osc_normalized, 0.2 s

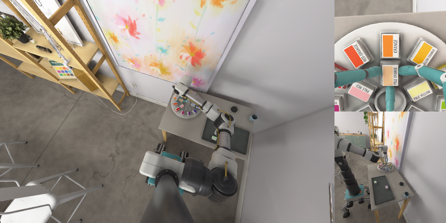R 580 61 33, 0 0 -100, 81 -58 0, 29, tips 0 -21 199, 19 11 199, -17 10 199. Base. Camera 37 13 1129, 34 11 -93, 31 -95 0

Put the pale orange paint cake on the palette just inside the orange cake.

[0.000, 0.000, 0.000, 0.000, 0.000, 0.000, 0.61, 0.000, -0.011, 0.001, 0.015, 0.009, 0.001, -0.021, 0.011, 0.001, 0.000, 0.000, 0.000]
